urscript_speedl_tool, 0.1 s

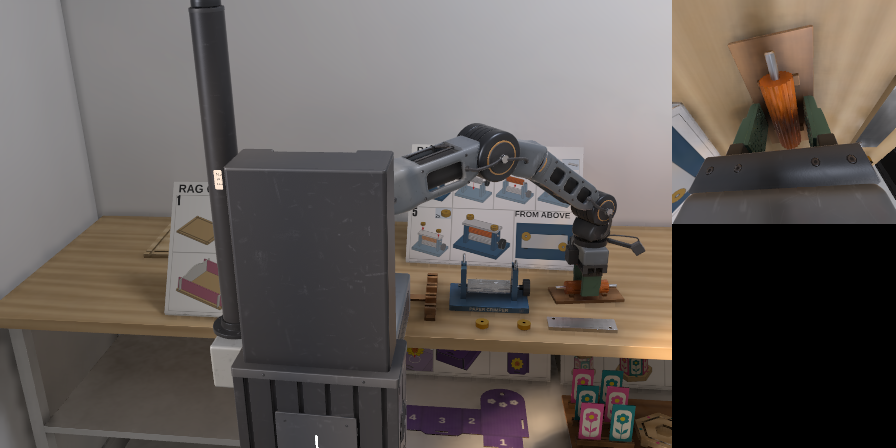R 525 771 1491, 0 100 0, 0 0 -100, 46. Base. Camera 799, -2 37 93, 100 4 0

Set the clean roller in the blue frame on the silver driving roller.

speedl(in_tool([0.000, 0.000, 0.000, 0.00, 0.00, 0.00]), a=5)
rq_move(238)
set_base([0.000, 0.000, 0.00])
